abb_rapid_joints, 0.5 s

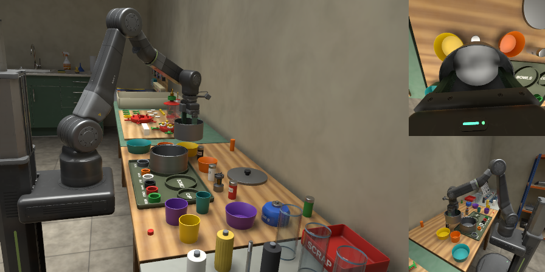R joints -31 33 84 0 63 22, 516 199 167, 0 0 -100, 17 -99 0, 99. Torso joints 480. Base. Camera 142 -1135 533, 31 91 -28, 95 -30 6
MoveAbsJ [-31.1,32.9,83.9,-0.1,62.8,21.6], vmax, fine, tool0;
g_MoveTo 98.6;
Set_torso [480.1];
Set_base [0.0,0.0,0.0];

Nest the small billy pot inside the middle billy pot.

MoveAbsJ [-28.4,20.9,102.7,-0.1,56.4,18.9], vmax, fine, tool0;
g_MoveTo 100.8;
Set_base [-0.1,0.2,0.0];
